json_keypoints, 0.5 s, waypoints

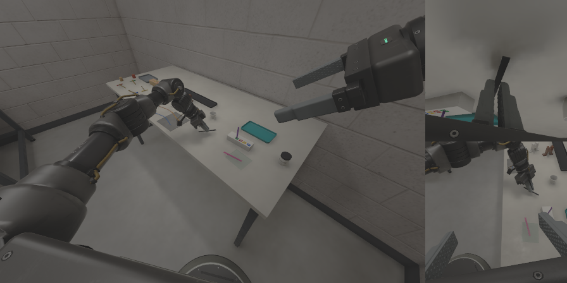R 390 -79 423, 34 69 -64, 92 -37 10, 110. L 729 167 41, 20 -50 -85, 95 32 3, 7. Camera 132 16 539, 70 14 -70, 19 -98 0
{"right": {"points": [348.4, -160.9, 499.7, 329.7, -54.6, 416.2, 449.8, -102.7, 429.4]}, "left": {"points": [705.6, 226.2, 142.1, 741.9, 171.0, 41.1, 716.5, 162.4, 40.2]}}

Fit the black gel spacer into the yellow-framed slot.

{"right": {"points": [346.9, -160.9, 500.2, 328.4, -54.7, 416.6, 448.4, -102.7, 429.9]}, "left": {"points": [674.1, 185.3, 232.1, 722.5, 124.4, 140.1, 704.6, 126.5, 131.5]}}
